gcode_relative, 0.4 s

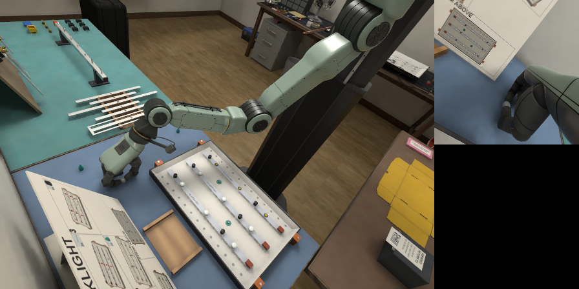R 703 -286 803, 3 -1 -100, 99 -12 3, 3, tips 22 39 128, 24 70 131, 8 52 84, -13 49 75. Base. Camera 917 105 1469, -63 -32 -70, -63 74 23

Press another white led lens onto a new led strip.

G91 G1 X-31.5 Y49.5 Z38.2 A0.2 B0.0 C7.4 S1.4
M100 (thumb) 0.8 -1.1 0.7
M100 (index) 0.0 1.1 0.0
